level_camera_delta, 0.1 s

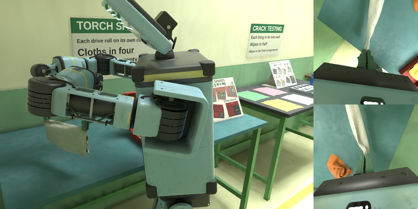R -489 444 1066, 9 99 -14, -48 -8 -87, 3. L -285 442 959, -18 98 1, 48 8 87, 2. Base. Camera 665, 1 32 95, 100 -4 0

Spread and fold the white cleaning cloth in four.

R500500500500500500501 L500500500500500500501 B500500500
